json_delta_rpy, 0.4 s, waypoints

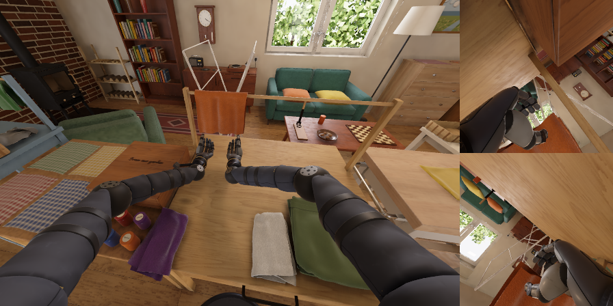R 770 -43 970, 83 -5 56, 56 -4 -83, 41, tips 15 19 125, 21 75 126, 4 74 125, -12 75 122, -27 77 109. L 796 138 958, 83 -8 55, -55 6 83, 40, tips 15 -19 125, 21 -74 125, 4 -75 125, -12 -75 122, -28 -77 109. Base. Head 0 41. Camera 134 1 1438, 75 0 -66, 0 -100 0

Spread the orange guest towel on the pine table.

{"right": {"position": {"x": 25.6, "y": 1.5, "z": 21.5}, "rotation": {"roll": -0.2, "pitch": -2.0, "yaw": -1.6}, "thumb": {"thumb_x": 0.1, "thumb_y": -0.1, "thumb_z": -0.1}, "index": {"index_x": 0.8, "index_y": -0.3, "index_z": -0.1}, "middle": {"middle_x": 0.0, "middle_y": 0.1, "middle_z": 0.0}, "ring": {"ring_x": -0.2, "ring_y": -0.8, "ring_z": 0.2}, "little": {"little_x": -0.1, "little_y": 0.1, "little_z": 0.0}}, "left": {"position": {"x": 28.5, "y": -1.8, "z": 22.8}, "rotation": {"roll": 0.1, "pitch": -2.3, "yaw": -1.5}, "thumb": {"thumb_x": 0.3, "thumb_y": -0.9, "thumb_z": -0.5}, "index": {"index_x": -0.3, "index_y": 0.2, "index_z": -0.1}, "middle": {"middle_x": 0.0, "middle_y": -0.1, "middle_z": 0.0}, "ring": {"ring_x": 0.0, "ring_y": -0.2, "ring_z": 0.0}, "little": {"little_x": 0.1, "little_y": -0.1, "little_z": 0.0}}, "base": {"forward": 0.1, "left": 0.0, "turn_left": 0.0}}
